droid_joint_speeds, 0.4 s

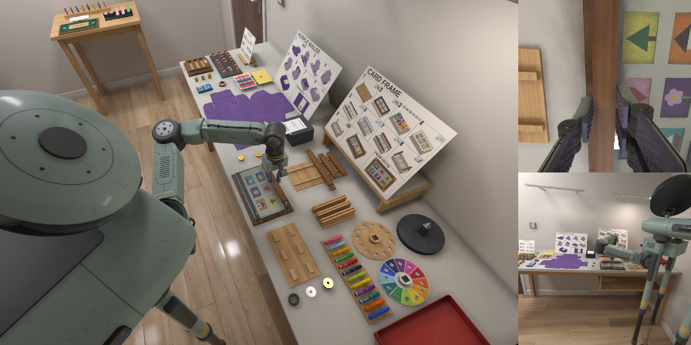R joints -49 100 84 114 -101 -91 -121, 664 -67 52, 0 1 -100, -83 56 0, 22. Torso joints 620. Base. Camera 92 -416 920, 51 38 -77, 55 -83 -4

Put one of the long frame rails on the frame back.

[0.00, -0.01, 0.01, 0.01, 0.02, 0.01, 0.00, 0.89, 0.000, 0.000, 0.000, 0.000]
